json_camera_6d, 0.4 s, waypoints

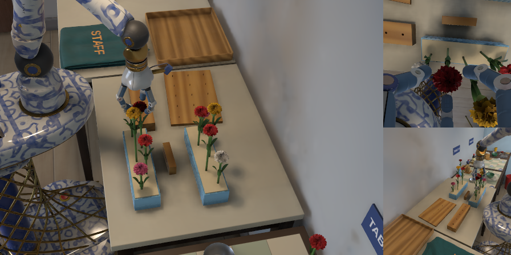R -156 -70 1409, -3 68 73, -22 71 -67, 50, tips 0 -33 147, 28 17 147, -28 16 147. Base. Camera 1225, 4 -70 -72
{"arm": {"position": [-0.156, -0.070, 1.409], "rotation": [0.976, 0.180, -0.124, -0.216, 0.709, -0.671], "gripper": 0.050, "thumb": [0.000, -0.033, 0.147], "index": [0.028, 0.017, 0.147], "middle": [-0.028, 0.016, 0.147]}, "base": [0.000, 0.000, 0.000]}

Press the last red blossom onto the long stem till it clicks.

{"arm": {"position": [-0.142, -0.131, 1.290], "rotation": [0.976, 0.182, -0.122, -0.216, 0.702, -0.679], "gripper": 0.080, "thumb": [0.000, -0.048, 0.147], "index": [0.041, 0.023, 0.147], "middle": [-0.041, 0.024, 0.147]}, "base": [0.000, 0.000, 0.000]}
